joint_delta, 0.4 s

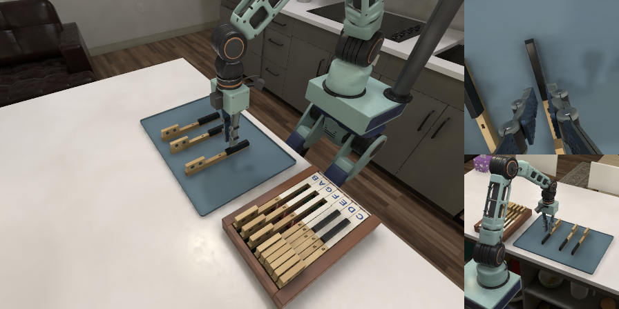R joints -13 26 -17 106 10 49 -12, 498 -9 74, -1 0 -100, -5 100 0, 15. Torso joints 356. Base. Camera 770 459 562, -35 -60 -72, -86 51 -1

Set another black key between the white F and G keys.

R500508503503502489500507 B500500500
